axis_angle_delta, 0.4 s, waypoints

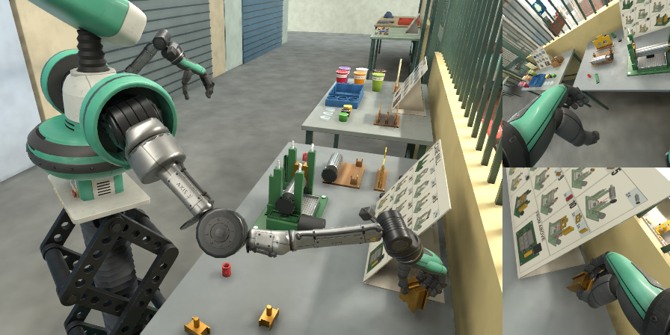R 455 -668 80, 1 0 -100, 97 -25 1, 23, tips 15 27 125, 21 66 125, 4 65 126, -13 64 122, -27 61 109. L 423 220 335, 0 -1 -100, -94 34 0, 62, tips 15 -8 124, 21 -86 126, 4 -85 126, -12 -86 122, -28 -90 109. Base. Camera -225 -969 706, 54 72 -44, 80 -60 -1

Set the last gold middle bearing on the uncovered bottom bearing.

right position: -3.3 7.9 6.1; rotation: -0.01 -0.10 0.99 19.4; gripper: 0.8; thumb: -0.1 2.5 -0.9; index: -0.1 -1.3 -0.4; middle: 0.0 -0.9 -0.3; ring: 0.1 -0.5 -0.2
left position: -0.1 0.1 0.0; rotation: -0.38 -0.92 0.01 0.1; gripper: 6.2; thumb: 0.0 0.0 0.0; index: 0.0 0.0 0.0; middle: 0.0 -0.1 0.0; ring: 0.0 0.0 0.0; little: 0.0 0.0 0.0
base: 0.0 0.0 0.0
